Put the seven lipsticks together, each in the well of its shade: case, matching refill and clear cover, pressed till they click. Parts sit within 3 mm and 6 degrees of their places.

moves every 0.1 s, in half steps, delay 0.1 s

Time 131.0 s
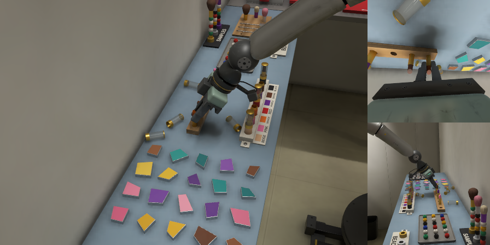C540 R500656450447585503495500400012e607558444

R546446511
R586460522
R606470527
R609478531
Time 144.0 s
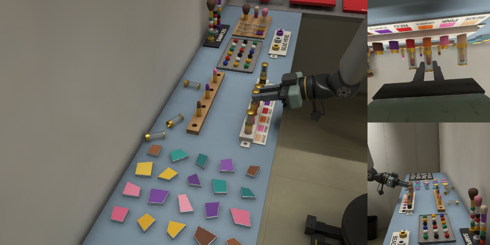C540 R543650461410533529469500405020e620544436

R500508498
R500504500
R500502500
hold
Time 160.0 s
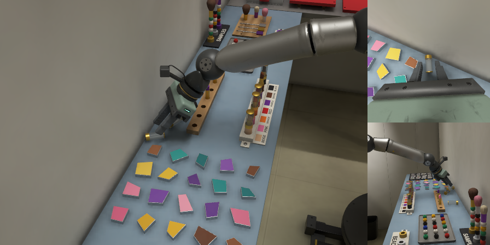C540 R475662441437577487479500598032e596589433

hold
R500516500500502500500
R502532500
R502532500
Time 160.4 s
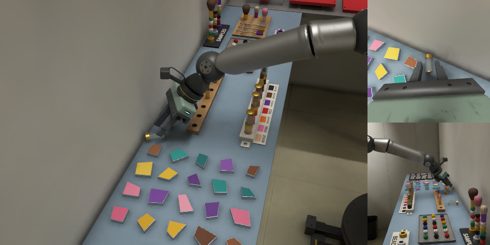C540 R475665441437577487480500598032e596590433

R500518502e499514496
R500512500
hold
hold
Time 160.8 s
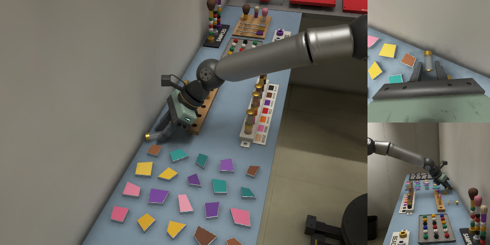C540 R475668441437577487480500598032e596593433

R500500500500500500468
hold
hold
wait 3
R500470502502500500500
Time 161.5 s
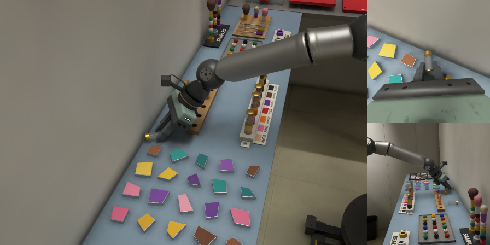C540 R475668441437577487480500598020e596593433

R510444508508496500500
R542442527532480502500
R576456547557462504500
R598460562572452501500
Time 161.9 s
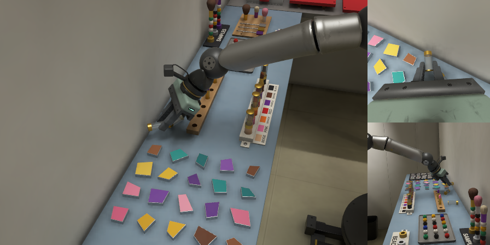C540 R481658445437577493470483594020e602576428

R608464568580446497500
R610466569582444490500
R613466571583446485500
R611466571584446481500
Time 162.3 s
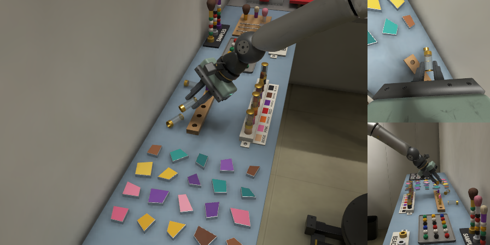C540 R504650460437577514437440550020e615553427

R611468573582446475500
R611468573581448469500
R611468571580450466500
R611468571581450459500
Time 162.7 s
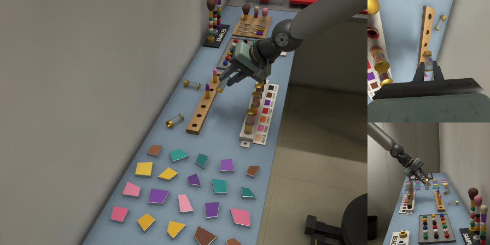C540 R532641477442572538419449473020e628542421

R606470570576454458500
R591478560565462461500
R569488547549472467500
R537502526528486481500
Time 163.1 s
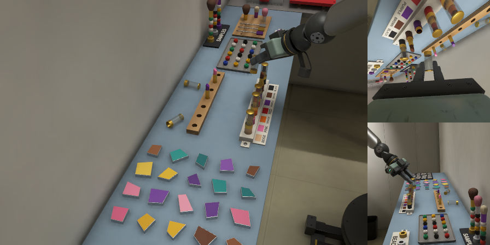C540 R550637489447566553424490436020e636542411

R513512509
R501510504
R499504502
R498502500
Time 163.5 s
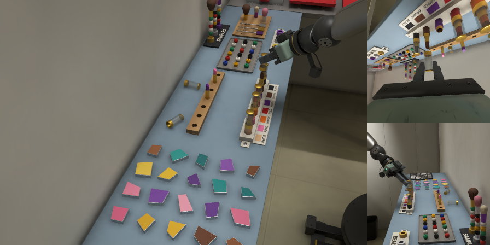C540 R554638491449564557426500433020e635544409

hold
hold
R500518498
R500538498
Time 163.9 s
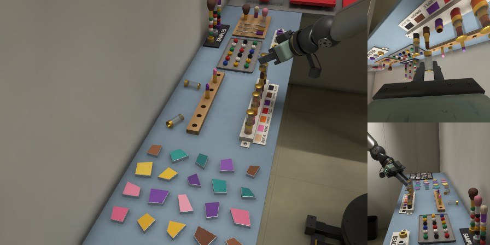C540 R553639491448564557426500433020e634545409

R500548498
R500548500
R500538500
R500524500
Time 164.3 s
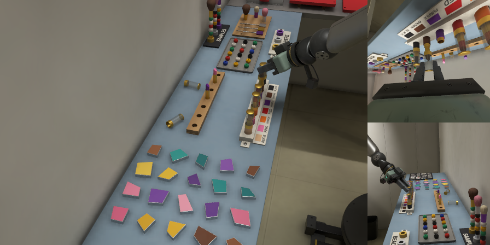C540 R553649491449564557426500433020e628550409

R501512498
R500508500
R500504500
hold
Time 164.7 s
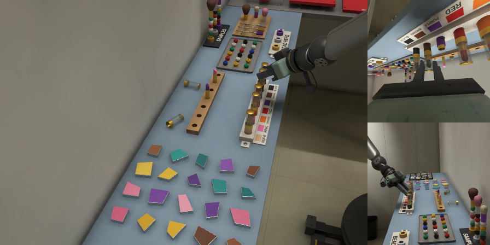C540 R553652491449564557426500433020e627551410

hold
hold
R499510502
R495520505
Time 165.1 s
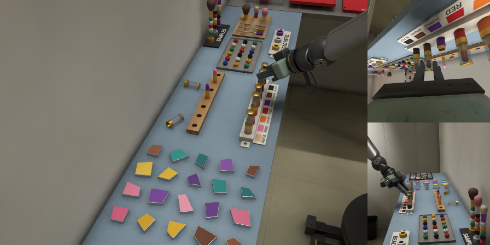C540 R553652491448564557426499433021e626551410

R495526505
R495528503
R495528503
R495524503
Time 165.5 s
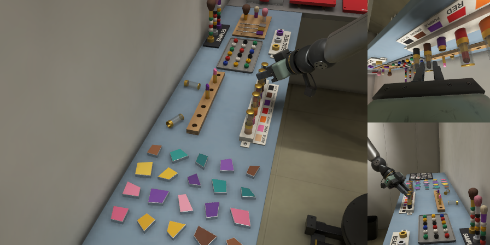C540 R553653491447562558425499433021e625553408

R498508499
R501492496
R503488495
R503488497
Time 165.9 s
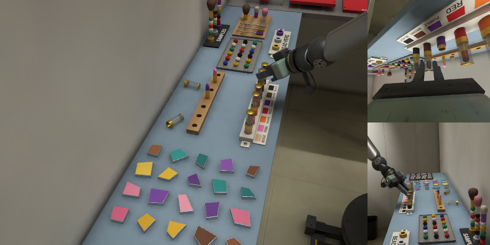C540 R553651491448564557426500433020e627551409

hold
hold
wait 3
R501506498
R501512498
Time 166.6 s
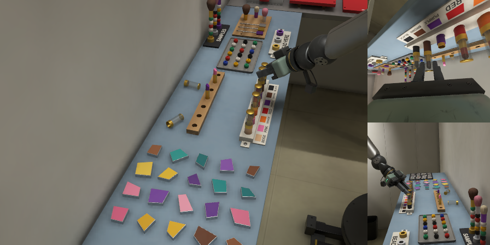C540 R553651491448564557426499433020e627551409

R501512498
R501506498498500499510
hold
hold
